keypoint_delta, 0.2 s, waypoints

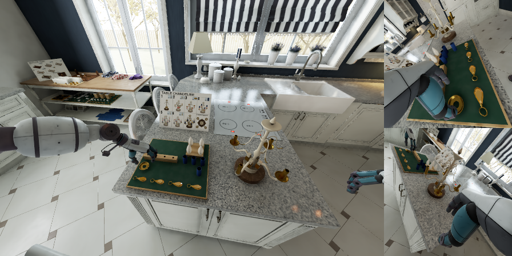R 594 452 173, 0 100 0, -46 0 89, 69, tips 22 13 154, 30 103 155, 6 102 155. L -274 618 454, 0 100 0, -97 0 -23, 70, tips 21 -13 153, 30 -103 155, 6 -103 155. Base. Head 13 40. Camera 697, 0 64 77, 100 0 0

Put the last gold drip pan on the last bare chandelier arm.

R500501500503500496499501504t500500500i500500500m500500500 L485510497496500498504500502t500500500i500499500m500500500 B500500500 E499500
